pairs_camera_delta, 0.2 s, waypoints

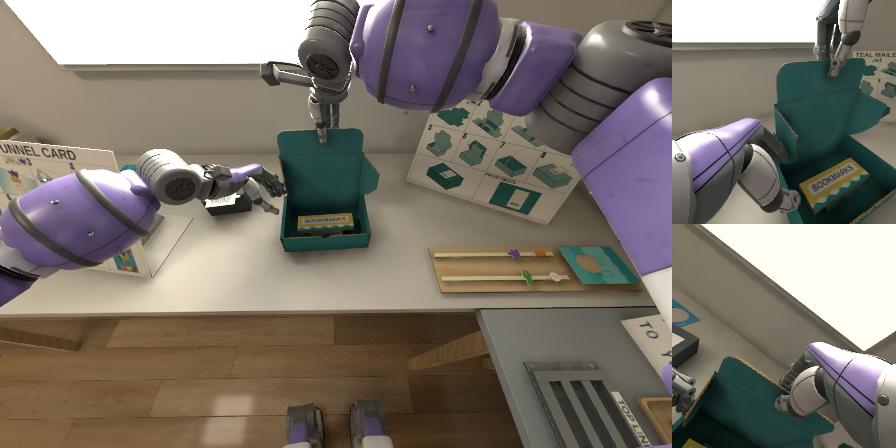R -29 -191 489, 0 59 81, -7 -80 59, 0, tips 15 40 124, 21 52 125, 4 53 125, -13 53 122. L -142 -58 540, 53 53 66, -7 80 -59, 45, tips 15 -16 124, 21 -77 125, 4 -77 125, -12 -78 122. Base. Camera 1329, 0 -59 -80

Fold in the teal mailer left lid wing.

R: position x=+0 y=+4 z=+5 rotation rx=-0.2 ry=+0.2 rz=+0.2 thumb thumb_x=+3 thumb_y=+25 thumb_z=-11 index index_x=-1 index_y=-12 index_z=-5 middle middle_x=+1 middle_y=-7 middle_z=-4 ring ring_x=+1 ring_y=-6 ring_z=-2 | L: position x=+11 y=+1 z=-1 rotation rx=-0.1 ry=+0.3 rz=+0.2 grip=+1 thumb thumb_x=+0 thumb_y=+0 thumb_z=+0 index index_x=+1 index_y=+1 index_z=+0 middle middle_x=+0 middle_y=+0 middle_z=+0 ring ring_x=+0 ring_y=+0 ring_z=+0 | base forward=+0 left=+0 turn_left=+0.0
